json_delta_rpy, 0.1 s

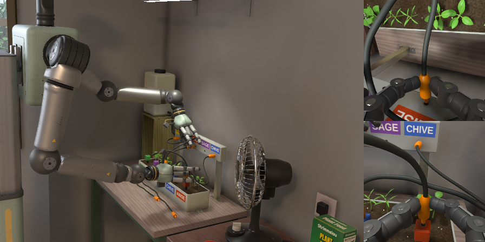R 560 -203 159, 99 7 -12, 8 -99 14, 7, tips 0 -13 144, 23 78 145, 0 12 145, -23 77 145. L 688 -17 207, 10 -44 -89, 13 89 -43, 7, tips 0 14 143, 23 -81 144, 0 -11 144, -23 -78 145. Base. Camera -318 -1597 751, 51 83 -22, 86 -51 5

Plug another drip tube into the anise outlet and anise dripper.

{"right": {"position": {"x": 1.1, "y": 0.7, "z": -2.3}, "grip": 0.00}, "left": {"position": {"x": 3.1, "y": -0.3, "z": -1.0}, "grip": 0.00}}
